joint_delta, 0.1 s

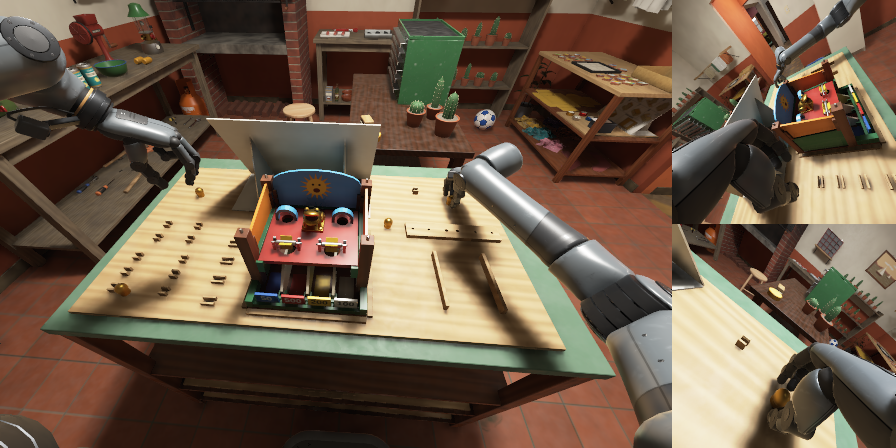R joints 47 46 -40 70 45 -57 29, 749 -319 37, 2 -1 -100, 100 -2 2, 36, tips 17 21 123, 26 73 124, 6 73 124, -13 40 67. L joints 104 103 -95 106 135 -64 -45, 523 337 246, -1 0 -100, -48 88 0, 29, tips 16 -24 123, 26 -70 125, 6 -70 125, -13 -40 67. Torso joints 626. Base. Head 3 46. Camera 131 4 542, 70 3 -72, 5 -100 0

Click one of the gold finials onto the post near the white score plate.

R500500500500500500500497t500503500i500498500m500498500r500500500 L500500500500500500500501t500500500i501500500m500500500r500500500 B500500500 E500500
